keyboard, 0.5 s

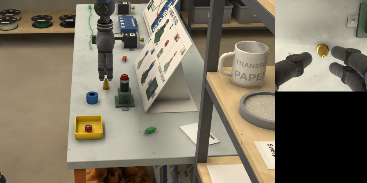R -107 784 1591, 1 100 -3, 5 -3 -100, 30, tips 0 -27 177, 15 26 178, -15 25 178. Camera 849, 1 48 88, 100 -2 0

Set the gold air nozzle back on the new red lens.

> d1 f33 w1 x6 thumb 0 1 1 index 0 -1 0 middle 0 -1 1
